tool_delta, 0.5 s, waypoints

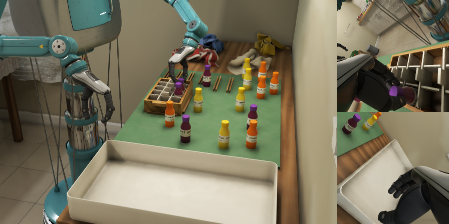R -212 560 1060, -8 97 -25, 96 0 -29, 42, tips 15 18 124, 21 75 126, 4 75 126. L 47 643 1545, 11 98 -18, 81 1 58, 23, tips 15 -24 125, 21 -61 126, 4 -63 125. Base. Camera 1560, 0 46 89, 100 0 0

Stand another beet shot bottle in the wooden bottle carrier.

R500500500500500500501t500500500i500500500m500500500 L501525467500500500521t500507500i500486499m500487500 B499500500
